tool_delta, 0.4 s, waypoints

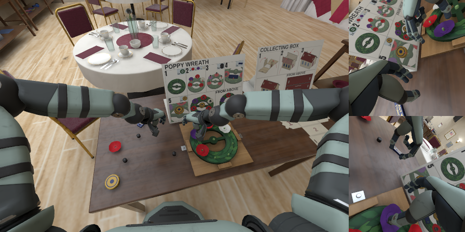R 76 528 344, 0 100 0, -65 0 76, 67, tips 13 0 105, 20 79 106, 5 79 105, -8 34 55. L -71 528 362, 0 100 1, -55 0 -84, 27, tips 13 -19 105, 20 -59 105, 5 -59 105, -8 -34 55. Base. Camera 604, 0 79 62, 100 0 0

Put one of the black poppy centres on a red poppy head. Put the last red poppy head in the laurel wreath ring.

R628578506500501473501t500500500i500500500m500500500r500500499 L351511503500499460499t500500500i500500501m500500500r500500500 B500500500
